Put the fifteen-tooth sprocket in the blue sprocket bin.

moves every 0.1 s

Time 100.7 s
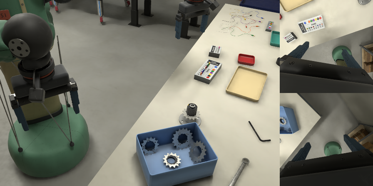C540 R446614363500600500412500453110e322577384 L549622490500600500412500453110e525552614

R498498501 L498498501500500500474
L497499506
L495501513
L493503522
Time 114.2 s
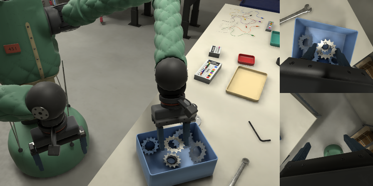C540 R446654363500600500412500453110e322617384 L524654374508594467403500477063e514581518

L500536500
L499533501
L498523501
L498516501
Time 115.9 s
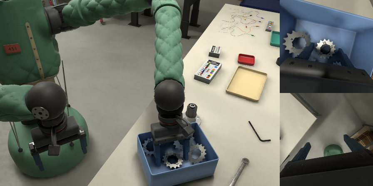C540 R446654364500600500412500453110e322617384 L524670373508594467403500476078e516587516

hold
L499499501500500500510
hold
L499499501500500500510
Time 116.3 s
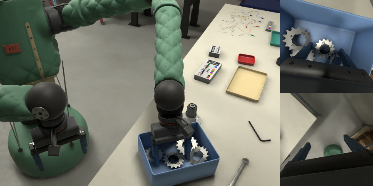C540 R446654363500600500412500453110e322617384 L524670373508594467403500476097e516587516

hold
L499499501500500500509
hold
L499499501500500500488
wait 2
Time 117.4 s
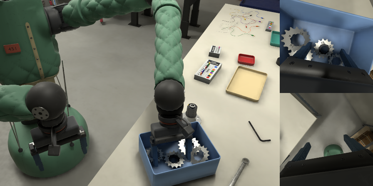C540 R446654363500600500412500453110e322617384 L524670374508594467403500476094e516587516

L499495500
L499490500
L499481501
L498473501
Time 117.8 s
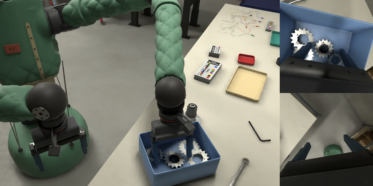C540 R446654363500600500412500453110e322617384 L525665374508594467403500476094e515586517

L498463501
L498455501
L499448503
L499445508
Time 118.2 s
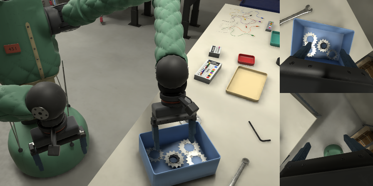C540 R446654363500600500412500453110e322617384 L524647374508594467403500476094e513580519

L498449521
L498458533
L498468538
L498477534
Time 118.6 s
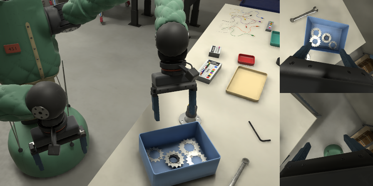C540 R446653364500600500412500453110e322617384 L524632387508594467403500476094e514572531

L497485526
L498490518
L498495509
hold
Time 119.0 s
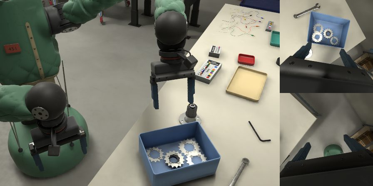C540 R446654363500600500412500453110e322617384 L524629393508594467403500476094e516571539

hold
L499498501
hold
hold
L498497500
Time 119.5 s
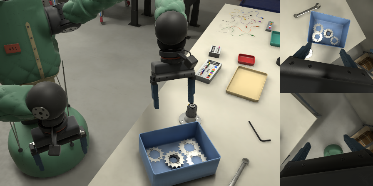C540 R446654364500600500412500453110e322617384 L524629393508594467403500476094e516570539

hold
hold
L498498501
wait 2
R499497501 L499497500
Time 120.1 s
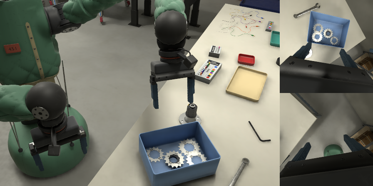C540 R446654363500600500412500453110e322617384 L524628393508594467403500476094e516570539

R499493501e507498501 L499492500e501502489
R499486500e507491501 L498486501e501495490
R498478500e507485501 L498478501e501487490
R498474501e507483501 L498473501e500483490
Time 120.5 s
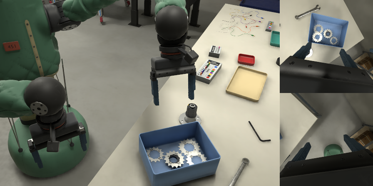C540 R446649363500600500412500453110e322612385 L524624393508594467403500476094e516567539

R498471501e507480501 L498470501e499481489
R499474501e508481501 L498474501e499482489
R499477500e508483501 L498477500e499483489
R499478500e508484501 L499478500e500484489
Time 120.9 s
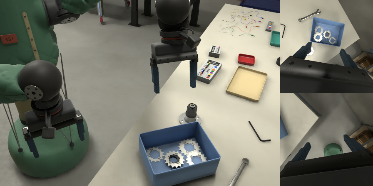C540 R446638364500600500412500453110e322603385 L524613393508594467403500476094e516557539

R499476500e507483501 L499476500e500483489
R498476501e507482501 L498475501e500483490
R498477501e507483501 L498476501e500483489
R498476501e508482501 L498475501e499483489
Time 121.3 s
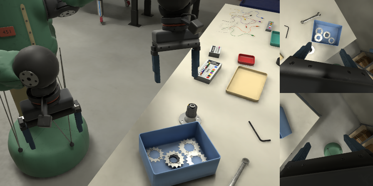C540 R446629363500600500412500453110e322594385 L524604393508594467403500476094e516548539

R499478501e508483501 L499478501e500484489
R499478501e508484501 L498478501e500484489
R499478500e508484500 L499477501e500484489
R499476500e508483501 L498476500e499483488
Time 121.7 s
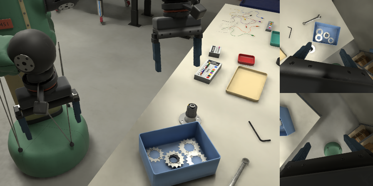C540 R446621363500600500412500453110e322585385 L524595393508594467403500476094e516539539

R498478501e507483501 L498477500e500484488
R498482501e507485500 L498482501e501485488
R498488501e507492500 L499488501e501491489
Re508498501
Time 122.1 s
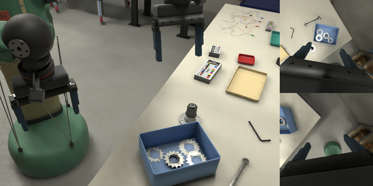C540 R446613364500600500412500453110e322577384 L524588393508594467403500476094e516531539

hold
hold
hold
R498498501
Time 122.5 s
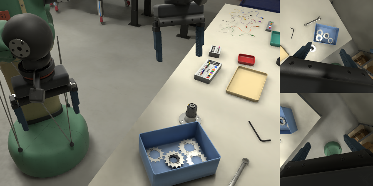C540 R446614363500600500412500453110e322577385 L524589393508594467403500476094e516531539

hold
L500497503
L504496507500500499500
L509495513501501498500
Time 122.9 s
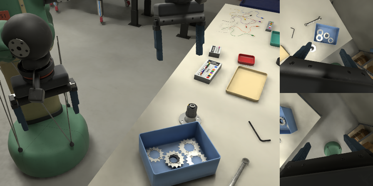C540 R446614363500600500412500453110e322577385 L525588394508594467403500476094e517531540

L514494519502501497500
L519493525502501497500
L523491530502501497500
L526491536503502496500e505501517
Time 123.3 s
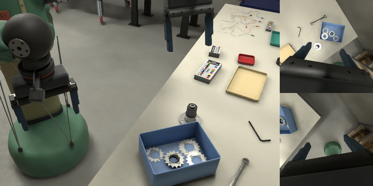C540 R446614364500600500412500453110e322577385 L533586403512594469403505478094e519531549

L528492541504502496500e505500520
L531491546504502496500e506502525
L533493551504502496500
L533495555505503496500
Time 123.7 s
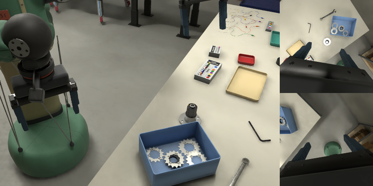C540 R446614364500600500412500453110e322576384 L546583422516595473402511481094e521531564

L532497559506503496500
L530499561506503496500e506511535
L529502563506504497500e505512537
L527505565507505498500e505516538
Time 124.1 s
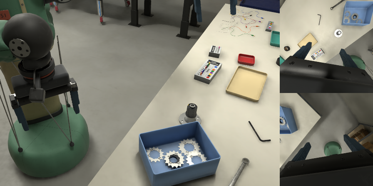C540 R446614364500600500412500453110e322577384 L559584446519596480402517488094e524536583

L524509565507505499500e506521537
L520514564507506499500e506524537
L517517563507507500500e505527537
L513520560507507501500e505531534
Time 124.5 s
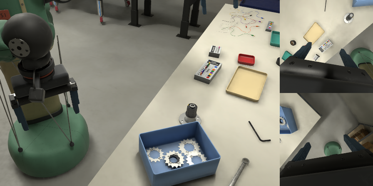C540 R446614364500600500412500453110e322577384 L568590472519597486402519498094e526547603

L509524556506508502500e504532532
L504526551506509502500e503533529
L500528546506510503500e503534524
L497529541506510503500e503536520
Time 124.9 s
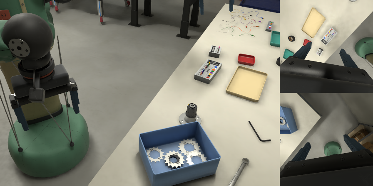C540 R446614364500600500412500453110e322577384 L571601493515599492402516512094e527564619

L494530535505510503500e502533517
L492530529504511503500
L489529524504511504500
L487528521504511504500
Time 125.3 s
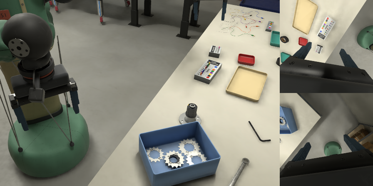C540 R446614364500600500412500453110e322577384 L569614505509600496404510528094e528583627

L486526516503511503500
L485524512503511503500
L485522509503511503500
L485519506502510503500
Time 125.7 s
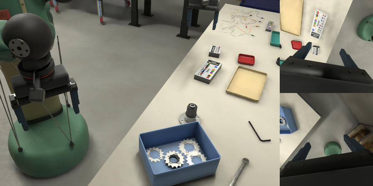C540 R446614364500600500412500453110e322577384 L564625510504600499410504543094e528601629

Re509504501 L485517504501509503500e500512499
L486514502501508502500e501509497
L488511501501507501500e501506497
L490509502501506501500
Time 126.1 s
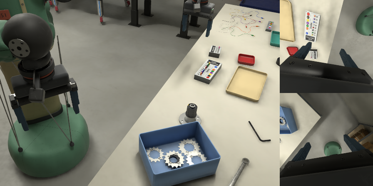C540 R446614364500600500412500453110e322577384 L559632510501600500415501553094e528612628

L491507502500505501500
L492503501500503501500e501493500
L494501501
hold
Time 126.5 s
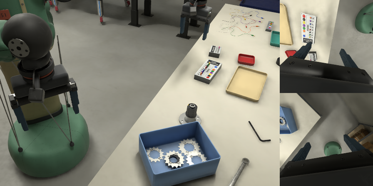C540 R446614363500600500412500453110e322577384 L557634510500600500418500557094e528615628

hold
hold
Le502490498
Le502498496
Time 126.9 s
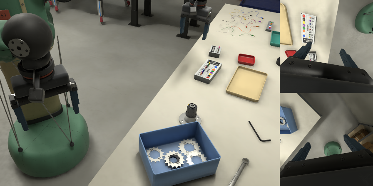C540 R446614364500600500412500453110e322577384 L557634510500600500418500557094e528616628

L498499502e502506493
Le502511491
L498499501500501500479e502510492
L497499498
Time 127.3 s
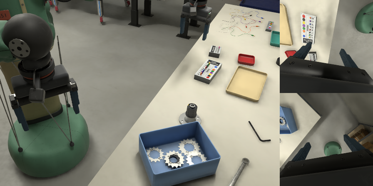C540 R446614364500600500412500453110e322577384 L557634510499600500418500557091e528622626

L497498494500502499500e504484496
L497499493e505474496
L498498487500503500500e507483489
L498499481499504500500e508519473
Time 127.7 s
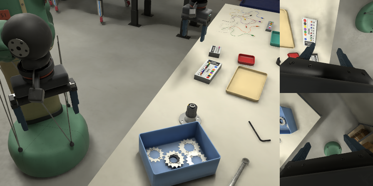C540 R446614363500600500412500453110e322577384 L556634505500600501420499560073e529612625

L497499476499506500500
L496501469500507500500
L495501464500507500500
L493500457500509500500e509531442
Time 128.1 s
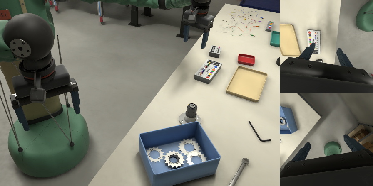C540 R447614363500600500412500453110e322577384 L555635491499600500426500568073e533628608

L493500454500510499500e509514446
L493499452500511499500e508507447
L493500449499511500500e506506445
L494501447499511500500e505503444
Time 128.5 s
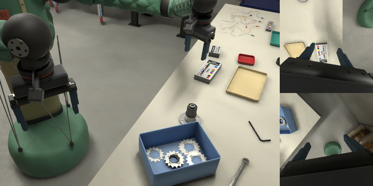C540 R446613363500600500412500453110e321577384 L553636471500600500438499578073e536631588

L494502445499512500500e503503441
L494501445499512499500e501501442
L493501446499511499500e500495445
L493501446499511500500e497497444
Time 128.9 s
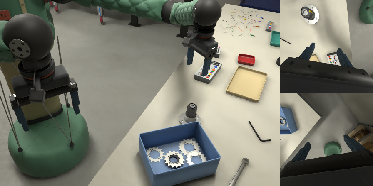C540 R446614363500600500412500453110e322577384 L551637448500600500451500587073e537630567

L493501445499512500500
L493501446499512500500
L494501445499512499500
L494502446500511499500
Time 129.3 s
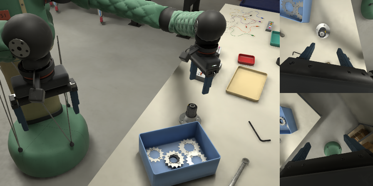C540 R446614363500600500412500453110e322577384 L549638425500600500467500595073e534629544

L493503446500511500500e488486447
L493502446499511500500e487482447
L494503446499510499500e483485446
L493507446499510499500e479489443
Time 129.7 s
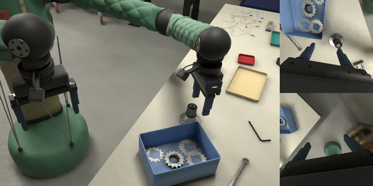C540 R446614363500600500412500453110e322577384 L546640402500600501482499598073e529623524

L494510448499508500500e476491444
L494512449499507500500e473492445
L494514455499505500500
L495514464
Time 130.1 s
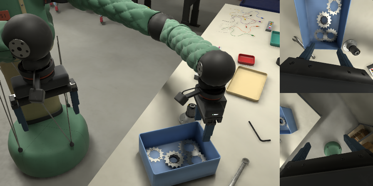C540 R446614363500600500412500453110e322577384 L544645382500600501491499600073e520618505

L496512474499501500500
L497509484
L498505493
R499498501
